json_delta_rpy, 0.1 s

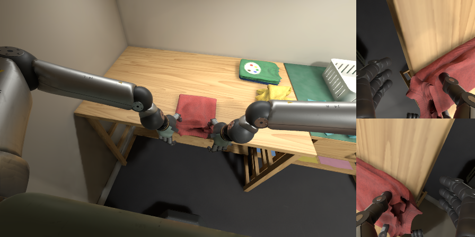R 512 -75 5, 43 23 -87, -82 -30 -48, 86, tips 0 -53 145, 23 51 147, 0 51 147, -23 51 147. L 515 96 4, 43 -22 -87, 82 -30 48, 85, tips 0 52 145, 23 -50 147, 0 -50 147, -23 -51 147. Base. Head 10 52. Camera 129 13 599, 60 11 -79, 17 -99 0

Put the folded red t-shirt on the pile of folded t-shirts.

{"right": {"position": {"x": 0.0, "y": -0.1, "z": -0.8}}, "left": {"position": {"x": -0.2, "y": 0.4, "z": -0.8}}}
